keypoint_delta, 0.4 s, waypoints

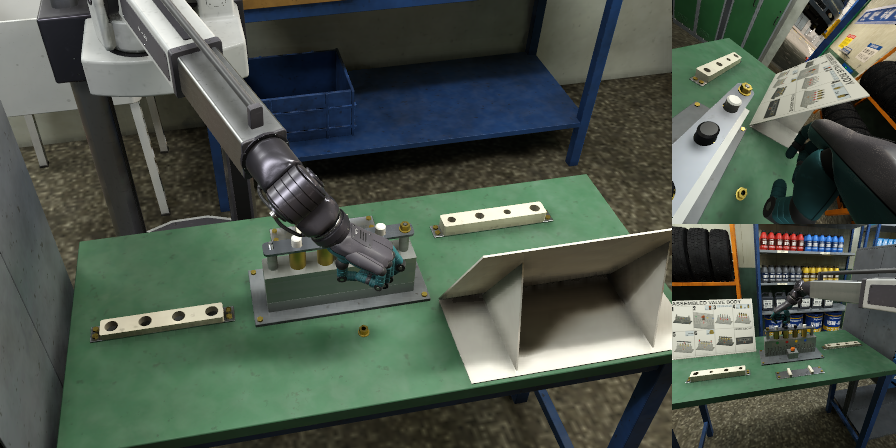R 45 879 813, 0 100 -2, 100 0 -4, 15, tips 17 24 104, 18 71 105, 7 36 87, -9 32 78, -18 33 70. Base. Camera 1014, -1 68 74, 100 1 0

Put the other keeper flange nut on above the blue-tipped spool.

R494625497502499490499499515t500501500i500499500m500499500r500500499l500500501
